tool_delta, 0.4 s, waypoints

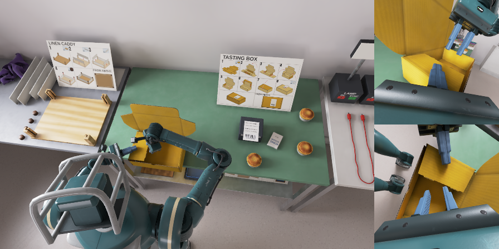R -290 1093 511, -32 94 10, -41 -23 88, 32. L -381 1129 524, 91 9 40, 40 0 -91, 0. Base. Camera 1220, -8 86 50, 100 9 0

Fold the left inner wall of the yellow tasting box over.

R513513500506478458500 L497500499500499500501 B500499500
